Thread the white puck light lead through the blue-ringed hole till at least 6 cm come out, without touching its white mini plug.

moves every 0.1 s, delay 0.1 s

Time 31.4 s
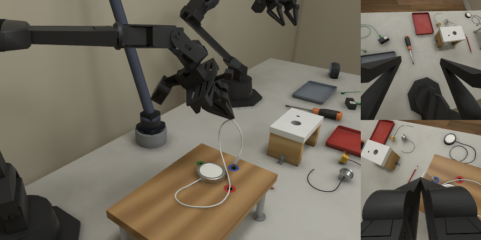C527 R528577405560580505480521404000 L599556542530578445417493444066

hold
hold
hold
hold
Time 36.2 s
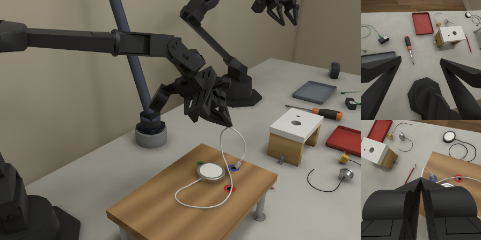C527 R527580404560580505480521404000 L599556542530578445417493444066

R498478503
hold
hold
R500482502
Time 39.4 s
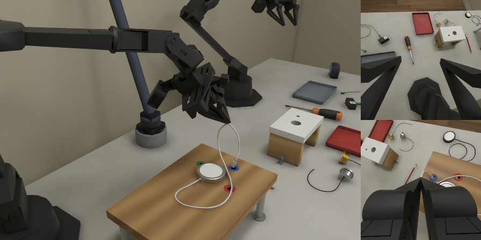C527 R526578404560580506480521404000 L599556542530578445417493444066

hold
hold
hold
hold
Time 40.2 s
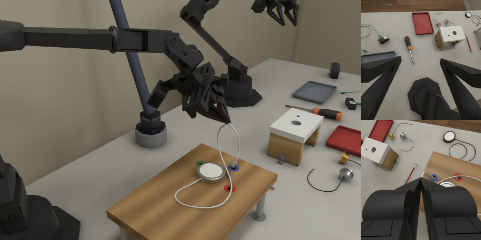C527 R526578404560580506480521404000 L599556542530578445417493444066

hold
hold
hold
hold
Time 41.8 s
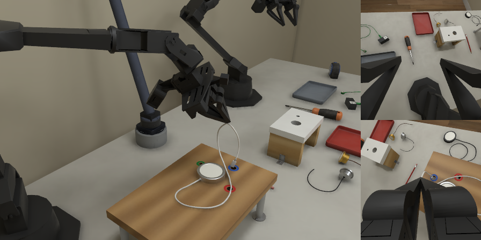C527 R526578404560579507481523405000 L599556542530578445417493444066

R499493498
R500494498
R500495498501501498500
R500496498
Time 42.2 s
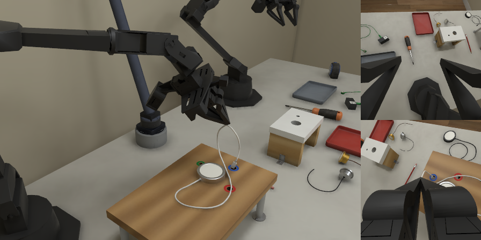C527 R526579403561579507481523405000 L599556542530578445417493444066

R501497498
R501499499500500498500
R501499499500500499500
R501499499
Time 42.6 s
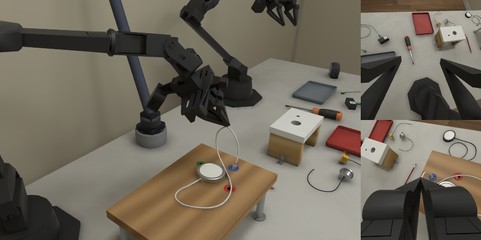C527 R526580403561579506480523405000 L599556542530578445417493444066

hold
hold
hold
hold
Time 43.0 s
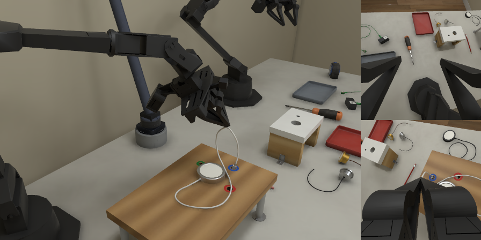C527 R526580403561579506480523405000 L599556542530578445417493444066

hold
hold
hold
hold
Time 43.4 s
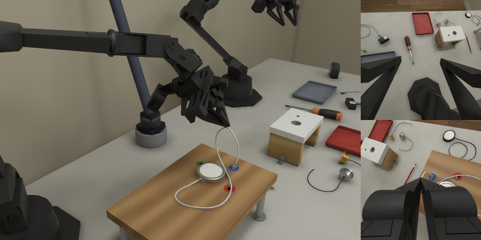C527 R526580403561579506480523405000 L599556542530578445417493444066

hold
hold
hold
hold
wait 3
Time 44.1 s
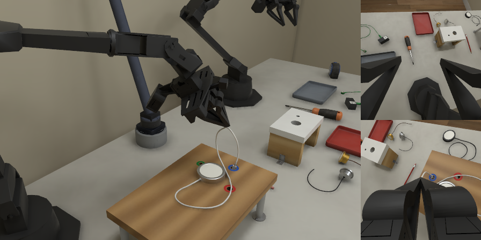C527 R526580403561579506480523405000 L599556542530578445417493444066

hold
hold
hold
hold
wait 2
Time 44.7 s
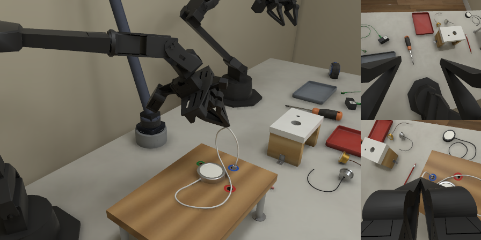C527 R526580403561579506480523405000 L599556542530578445417493444066

hold
hold
hold
hold
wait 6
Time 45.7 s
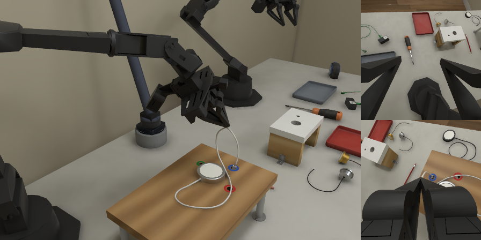C527 R526580403561579506480523405000 L599556542530578445417493444066

hold
hold
hold
hold
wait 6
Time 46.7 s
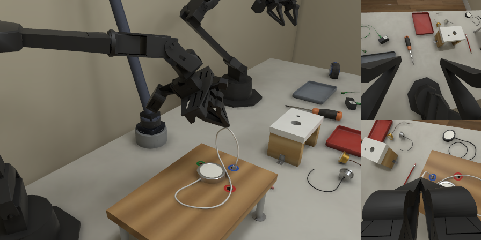C527 R526580403560579506480523405000 L599556542530578445417493444066

hold
hold
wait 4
R499493499501500498500
R496490499502500497500
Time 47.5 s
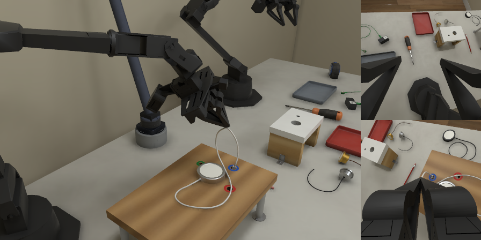C527 R526580403560579506480523405000 L599556542530578445417493444066

R493490497
R490490495503500497500
R488491493504500497500
R488494492505500497500
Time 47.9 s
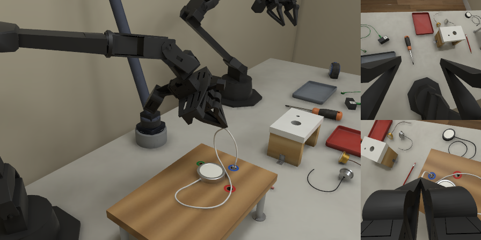C527 R524581402561579507480523405000 L599556542530578445417493444066

R490496490507500498500
R494498489509500499500
R499501488510500503500
R503503489510501506500
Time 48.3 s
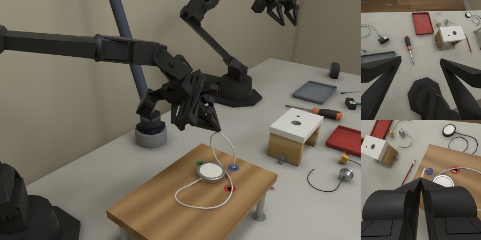C527 R521582400560579511481528406000 L599556542530578445417493444066

R507504492507501510500
R511505497504501513500
R512501500501500511500
R511498501499500509500
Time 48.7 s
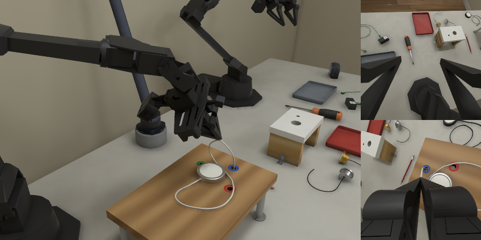C527 R522585397552584517478533408000 L599556542530578445417493444066

hold
R506494501
hold
hold
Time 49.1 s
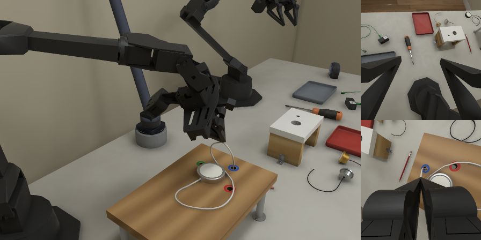C527 R523587397544588517475530408000 L599556542530578445417493444066

hold
hold
hold
hold
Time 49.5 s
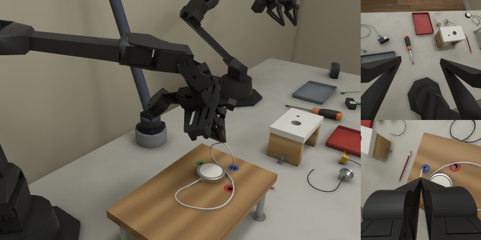C527 R524587397544588516475530408000 L599556542530578445417493444066

hold
hold
hold
hold
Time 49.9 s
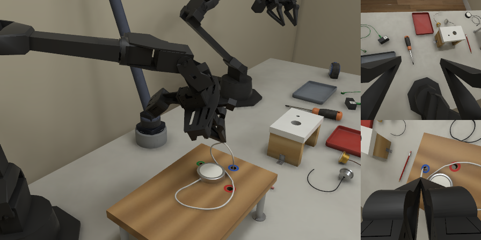C527 R524587397544588516475530408000 L599556542530578445417493444066

hold
hold
hold
hold
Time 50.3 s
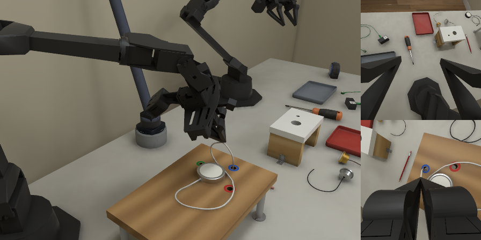C527 R524587397544588516475530408000 L599556542530578445417493444066

hold
hold
hold
hold
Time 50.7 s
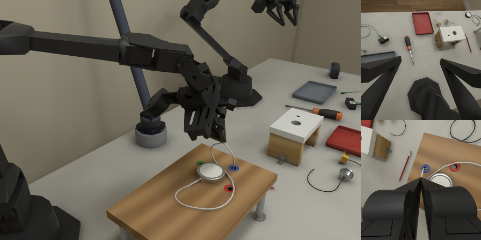C527 R524587397544588516475530408000 L599556542530578445417493444066

hold
hold
hold
hold
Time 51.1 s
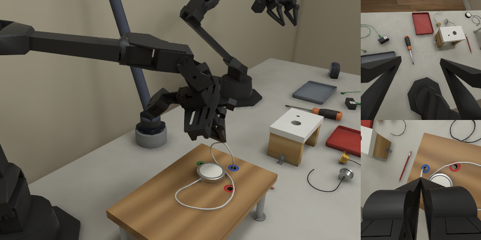C527 R524587397544588516475530408000 L599556542530578445417493444066

hold
hold
hold
hold
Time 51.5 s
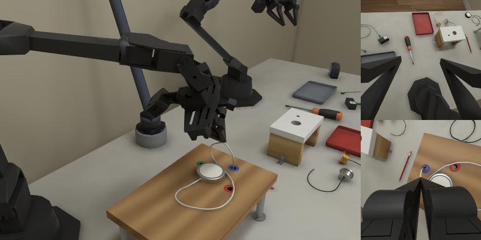C527 R524587397544588516475530408000 L599556542530578445417493444066

hold
hold
hold
hold
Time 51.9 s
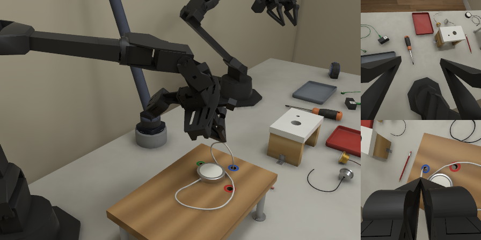C527 R524587397544588516475530408000 L599556542530578445417493444066

hold
hold
hold
hold
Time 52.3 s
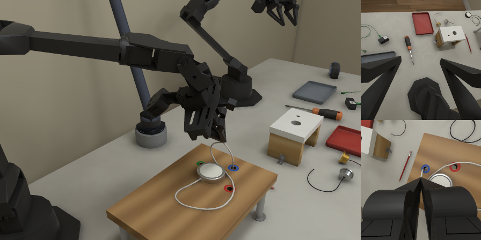C527 R524587397544588516475530408000 L599556542530578445417493444066

hold
hold
hold
hold
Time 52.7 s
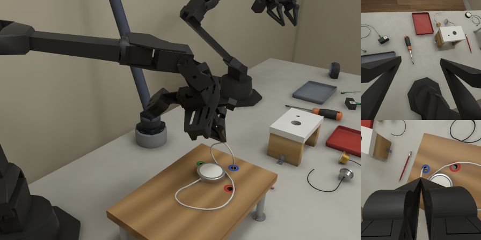C527 R524587397544588516475530408000 L599556542530578445417493444066

hold
R505493502499501500500
R507494504498501503500
R511498506497500508500
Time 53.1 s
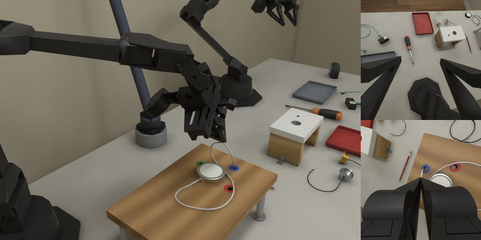C527 R524587397543589516474529408000 L599556542530578445417493444066

R513502508496499514500
R513506506498499518500
R512508504500499521500
R511508501503500521500
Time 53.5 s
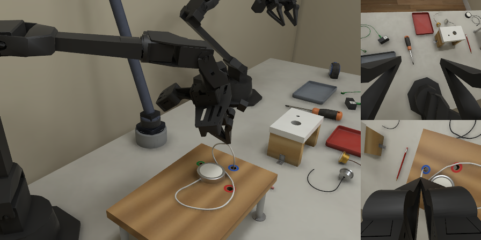C527 R527589398530595513471522407000 L599556542530578445417493444066

R510507498504501522500
R508506498505501522500
R507506499505501522500
R505507500505501522500
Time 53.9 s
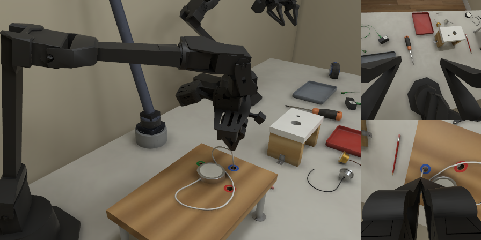C527 R529594398502598517465517408000 L599556542530578445417493444066

R504507500505502522500
R502507500505502522500
R501507500505501522500
R501507499505501520500
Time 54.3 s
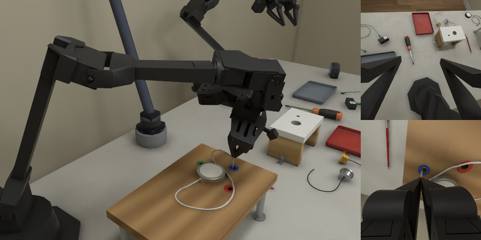C527 R530598398480595522460513409000 L599556542530578445417493444066

R501506500504501518500
R501503500504501513500
R501499500503500509500
R502496501
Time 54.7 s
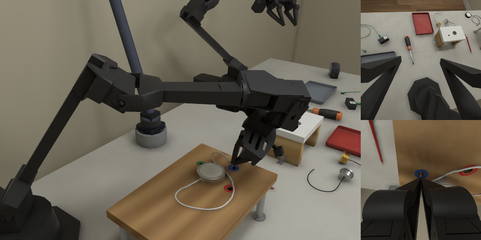C527 R529603398459587527457508410000 L599556542530578445417493444066

hold
hold
hold
hold
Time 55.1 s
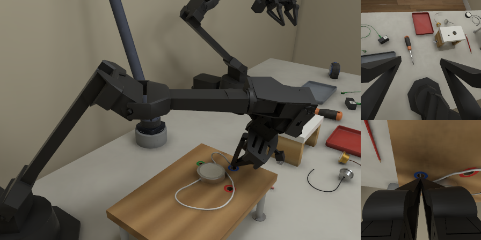C527 R529603397455585528457507410000 L599556542530578445417493444066

hold
hold
hold
hold
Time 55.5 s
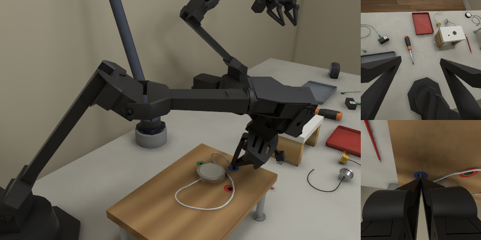C527 R529603397455585528457507410000 L599556542530578445417493444066

R502494501501501498520
hold
hold
hold
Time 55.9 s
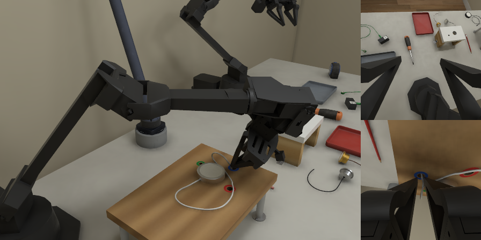C527 R529603398455585528457507410015 L599556542530578445417493444066

hold
R505492499500500497500
R510489497499500495500
R516483494497500493500
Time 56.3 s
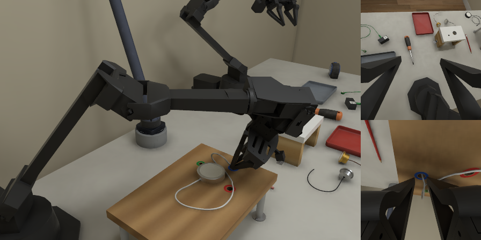C527 R530603398456585528457507410020 L599556542530578445417493444066

R519478492496500491500
R518475492496500491500
R515476492497500492500
R511481494499501494500
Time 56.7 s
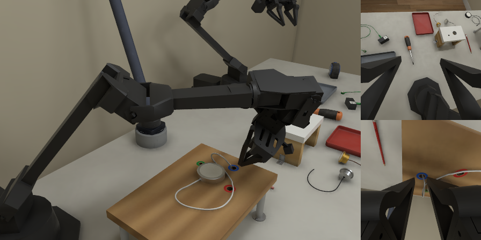C527 R534599396461589525458507410020 L599556542530578445417493444066

hold
R504490498500501497500
hold
hold
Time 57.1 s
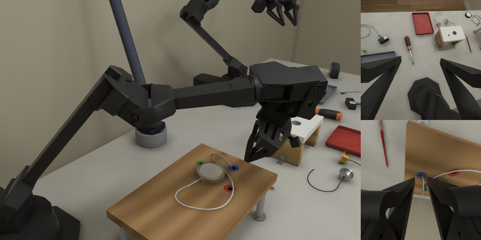C527 R536596394464590524457507410020 L599556542530578445417493444066

R503488500
R505481501501500498500
R506469500499499492500
R504458499495498483500
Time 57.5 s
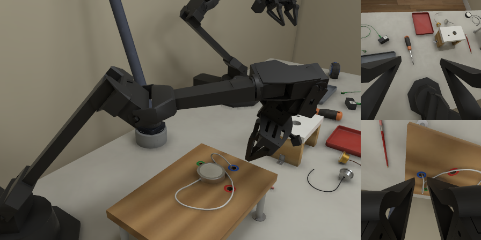C527 R537595394465591523457507410020 L599556542530578445417493444066

R502454498491498474500
R499448499488497467500
R495452500487498465500
R493459499487499465500
